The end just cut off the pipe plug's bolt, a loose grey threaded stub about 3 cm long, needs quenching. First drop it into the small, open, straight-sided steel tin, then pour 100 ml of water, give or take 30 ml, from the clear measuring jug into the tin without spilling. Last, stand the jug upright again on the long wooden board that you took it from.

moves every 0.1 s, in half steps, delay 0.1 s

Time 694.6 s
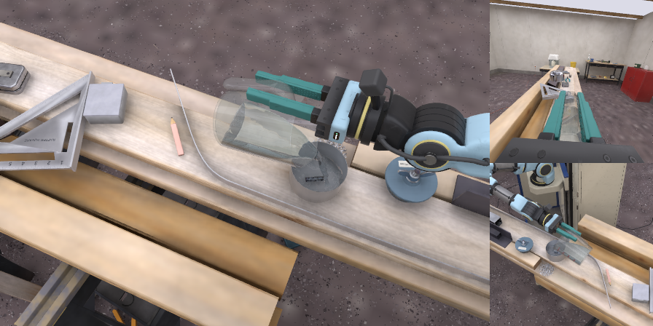C563 R500617340409507541541501591022e637592275

hold
hold
hold
R499498499
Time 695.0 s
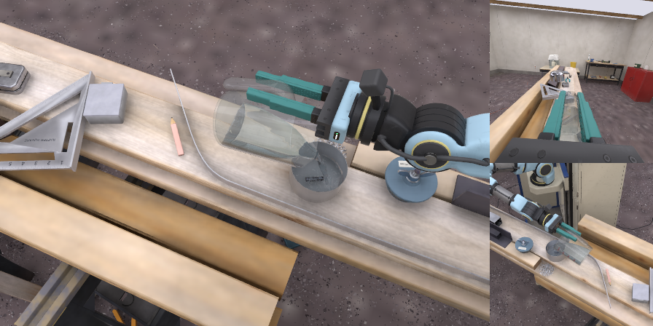C563 R500617340409507541541501591022e637592275

hold
hold
hold
R499496499
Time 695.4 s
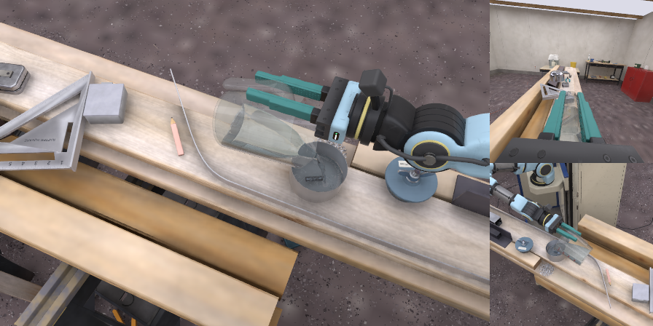C563 R500617340409507541541501591022e637592275

hold
hold
hold
hold
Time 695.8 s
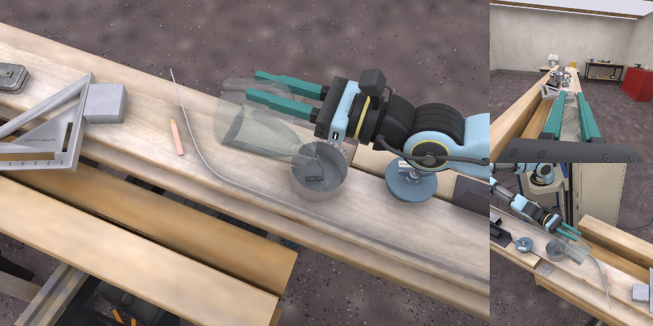C563 R500617340409507541541501591022e637591275

hold
hold
R496502501499500496500
R488510505496500490500
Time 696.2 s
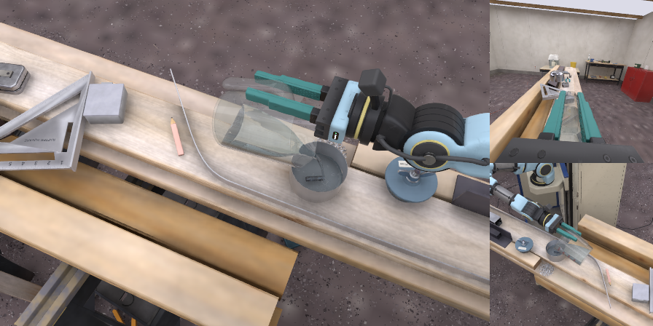C563 R500617340409509541541500591022e636591275

R478520509494500481500
R470528511488500473500
R463530513484500468500
R461524517486502467500
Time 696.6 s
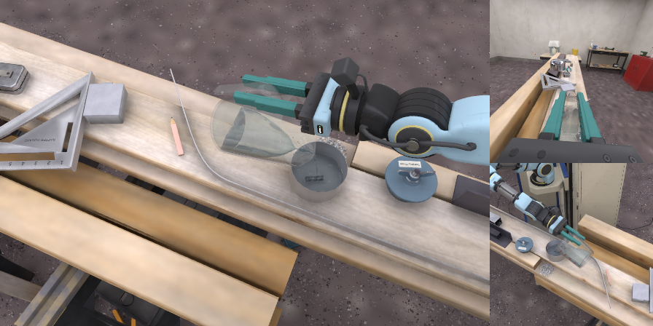C563 R493623343412528538540501592022e626579277

R458518517487500465500
R455514517486500464500
R455514517484502465500e405454509
R456514514486502467500e403462510
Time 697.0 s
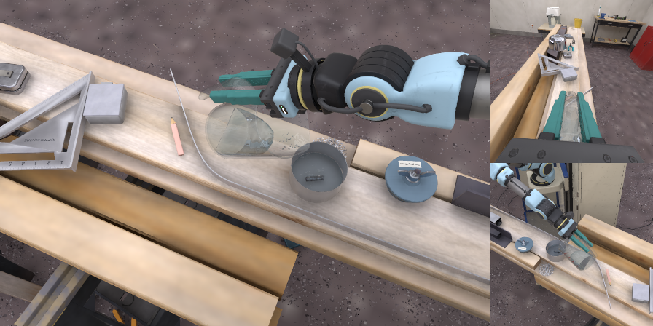C563 R484627347423554534541500591022e607568279

R457518512486500467500e405476514
R460522512484500465500e406490519
R463524510486500464500
R469524507487500465500
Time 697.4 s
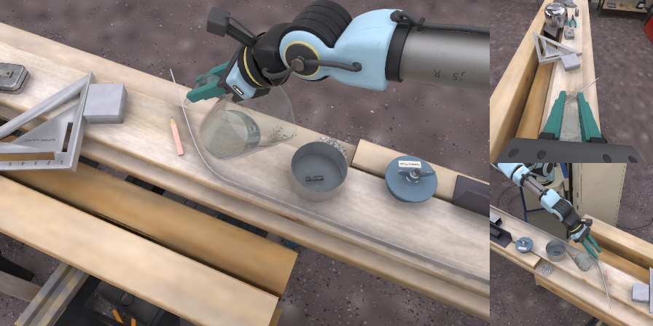C563 R475632350440576526541500591022e587566284

R473526506486500467500
R480530505484500465500
R486534502486500467500
R490536501489500470500
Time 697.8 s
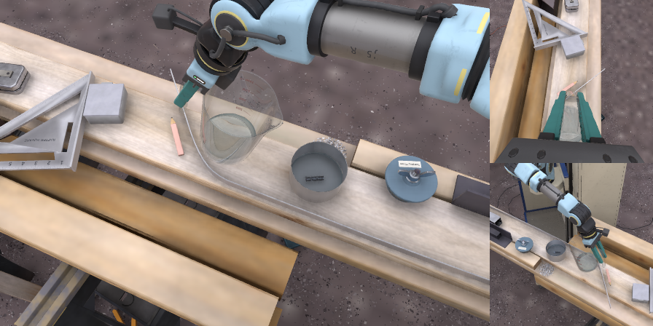C563 R470639351461591516540501592022e568571289

R496538498490502474500
R500536497491500478500
R503534497495500486500
R503534497
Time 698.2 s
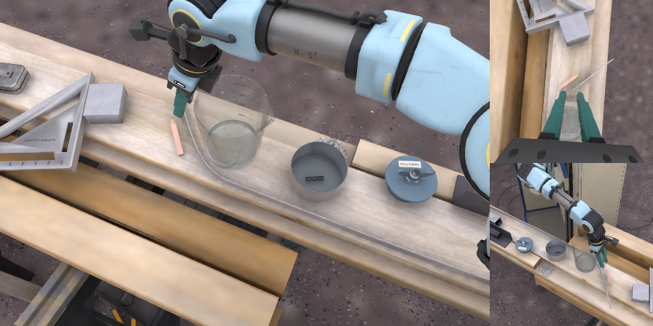C563 R470648351475596511541500591022e558576291

R502528496
R501518499499500499500
R501506499
R501500499
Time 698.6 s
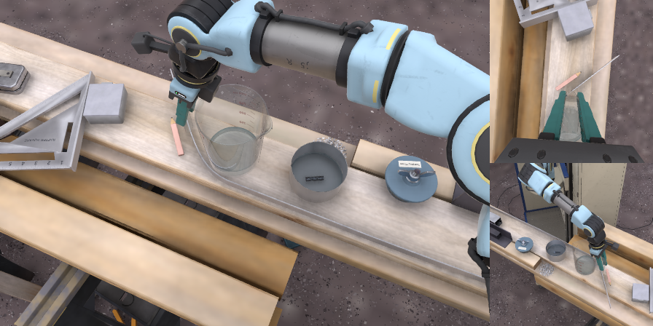C563 R470653351476596510541500591022e558578292

hold
hold
R501498499500500500524
hold
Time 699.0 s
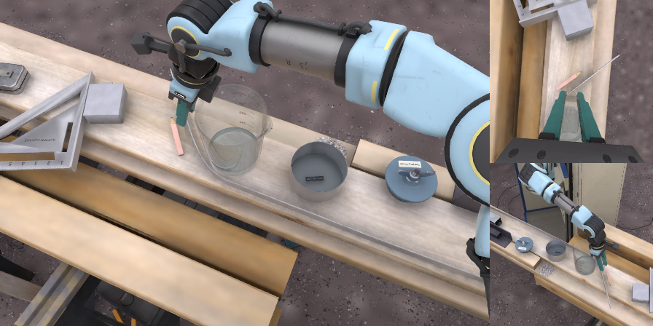C563 R469653351476596511541500591024e558578292

hold
hold
hold
hold
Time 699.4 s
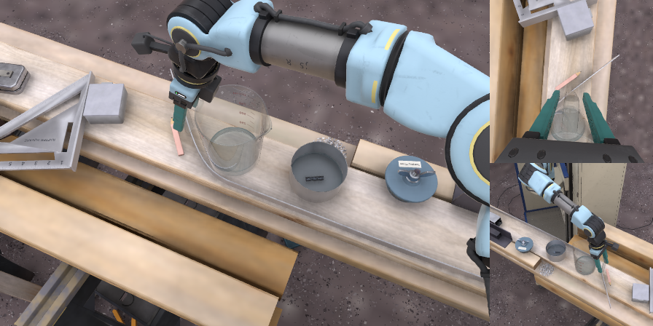C563 R470653351476596511541500591046e558578292

R501496499
R501486499
R503470497
R506448497
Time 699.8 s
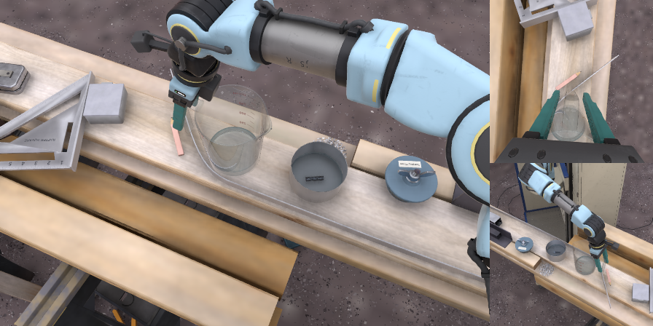C563 R470650350476597510541500591046e558577292

R506426495
R504410483
R498406472
R489410456
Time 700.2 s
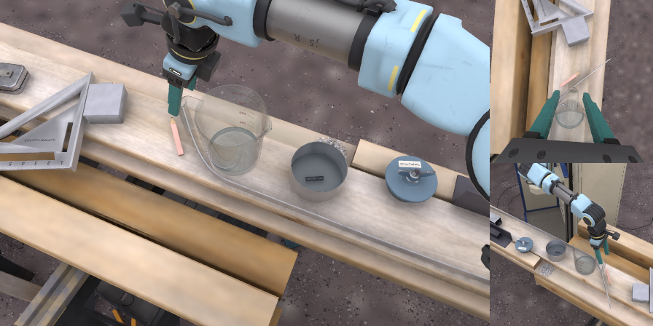C563 R470632347476596511541500591046e559571287

R477422440e488454460
R470436429
R468446426
R474460437
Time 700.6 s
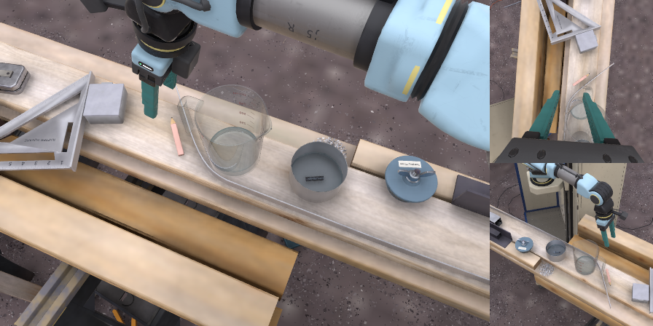C563 R464618333476596511541500591046e556561279

R478468447
R485478463
R491486478
R496492490
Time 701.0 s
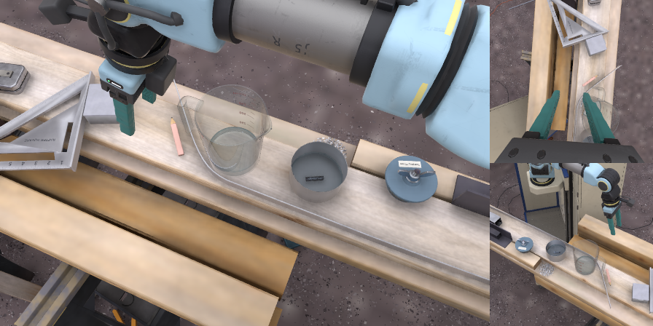C563 R461613325476596511541500591046e555558275

hold
hold
hold
hold
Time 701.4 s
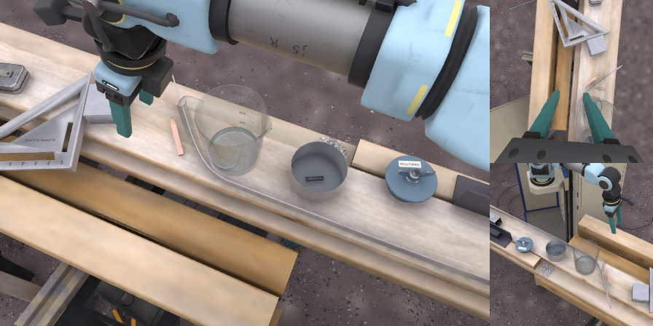C563 R460613325476596510541500591046e555558275

hold
R503498500
hold
hold
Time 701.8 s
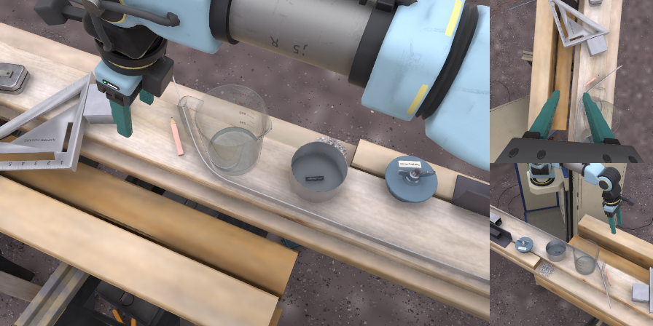C563 R460613325476596510541500591046e555558275

hold
hold
hold
hold
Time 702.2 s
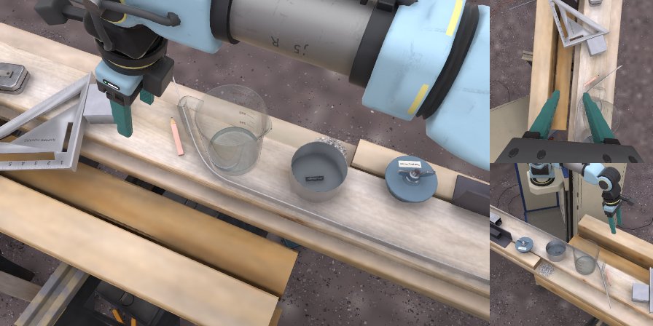C563 R460613325476596510541500591046e555558275

hold
hold
hold
hold
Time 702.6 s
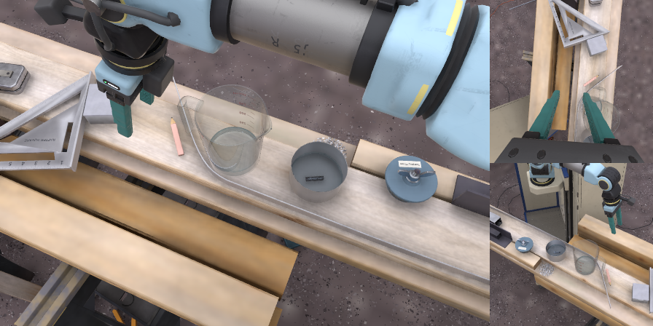C563 R460613325476596510541500591046e555558275

hold
hold
hold
hold
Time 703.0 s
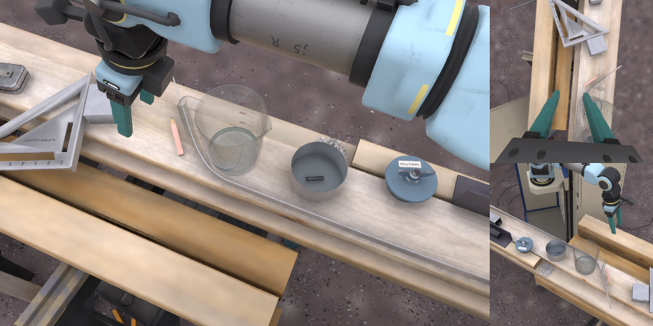C563 R460613325476596510541500591046e555558275

hold
hold
hold
hold
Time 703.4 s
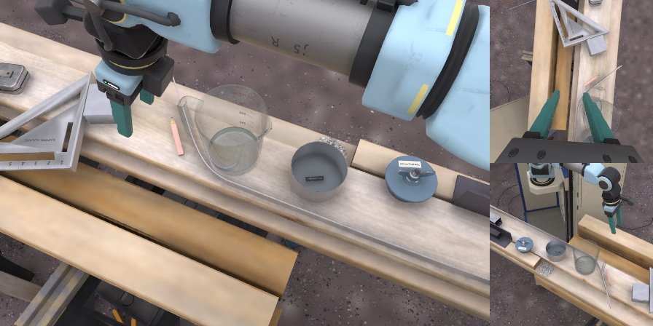C563 R460613325476596510541500591046e555558275

done
